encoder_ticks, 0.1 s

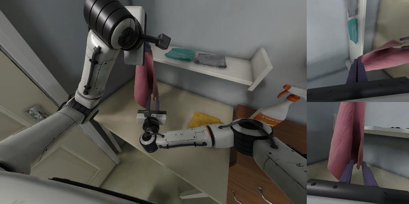R joints 67 0 -109 92 -19 -90 107, 556 98 976, 98 14 -11, 14 -99 0, 30. L joints 62 14 -34 120 11 -112 -51, 577 128 1230, 90 0 -44, -44 -1 -90, 2. Torso joints 403. Base. Head 12 46. Camera 149 16 1374, 68 14 -72, 20 -98 0
2808,2050,805,3097,1834,1028,3264,30,2758,2202,1666,3419,2174,778,1467,2,403,0,0,2048,2179,2568

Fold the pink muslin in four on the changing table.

2809,2049,804,3097,1835,1027,3259,24,2758,2202,1666,3420,2174,779,1467,0,403,0,0,2048,2179,2568
